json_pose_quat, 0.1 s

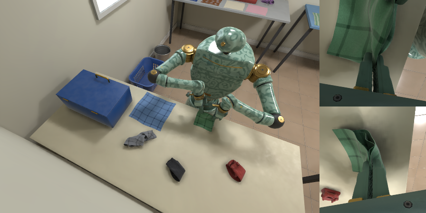R 395 0 80, 16 42 -89, -98 -1 -18, 3. L 399 91 59, 4 -14 -99, -100 -1 -4, 4. Base. Camera 1031 -47 960, -51 -23 -83, -42 91 1
{"right": {"position": [0.395, 0.000, 0.080], "rotation": [0.214, -0.704, 0.671, 0.088], "gripper": 0.003}, "left": {"position": [0.399, 0.091, 0.059], "rotation": [0.035, 0.707, -0.703, 0.063], "gripper": 0.004}, "base": [0.000, 0.000, 0.000]}

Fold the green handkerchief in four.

{"right": {"position": [0.411, 0.001, 0.100], "rotation": [0.213, -0.704, 0.671, 0.088], "gripper": 0.004}, "left": {"position": [0.416, 0.092, 0.079], "rotation": [0.035, 0.706, -0.704, 0.063]}}
